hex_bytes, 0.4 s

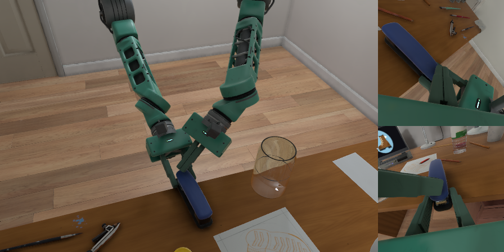R -5 587 459, 38 33 -86, -92 1 -40, 38. L -20 554 467, -60 59 -53, -77 -27 57, 0. Base. Camera 1313, 1 66 75, 100 -1 0

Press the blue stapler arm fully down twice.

800800800800800800C008338117E3800800800FFF800800800
